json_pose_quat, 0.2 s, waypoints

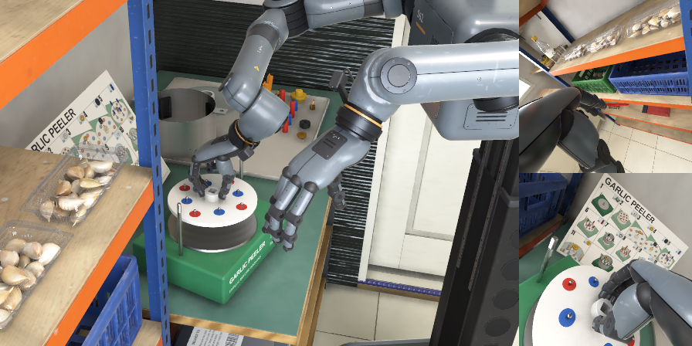R 546 33 160, 0 0 -100, 89 -46 0, 25, tips 16 25 123, 25 66 124, 6 67 124, -13 42 57. L 428 430 385, 0 -1 -100, -87 -50 1, 96, tips 17 13 122, 29 -106 123, 6 -107 125, -18 -107 121. Base. Camera 592 1202 958, -10 -83 -54, -99 10 3
{"right": {"position": [0.546, 0.033, 0.160], "rotation": [0.000, -0.854, -0.521, 0.000], "gripper": 0.025, "thumb": [0.016, 0.025, 0.123], "index": [0.025, 0.066, 0.124], "middle": [0.006, 0.067, 0.124], "ring": [-0.013, 0.042, 0.057]}, "left": {"position": [0.428, 0.430, 0.385], "rotation": [0.003, 0.866, -0.500, -0.001], "gripper": 0.096, "thumb": [0.017, 0.013, 0.122], "index": [0.029, -0.106, 0.123], "middle": [0.006, -0.107, 0.125], "ring": [-0.018, -0.107, 0.121]}, "base": [0.000, 0.000, 0.000]}

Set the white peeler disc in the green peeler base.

{"right": {"position": [0.546, 0.036, 0.133], "rotation": [-0.005, -0.860, -0.511, 0.007], "gripper": 0.010, "thumb": [0.020, 0.058, 0.110], "index": [0.024, 0.050, 0.119], "middle": [0.006, 0.049, 0.117], "ring": [-0.013, 0.041, 0.057]}, "left": {"position": [0.428, 0.431, 0.384]}, "base": [0.000, 0.000, -0.001]}
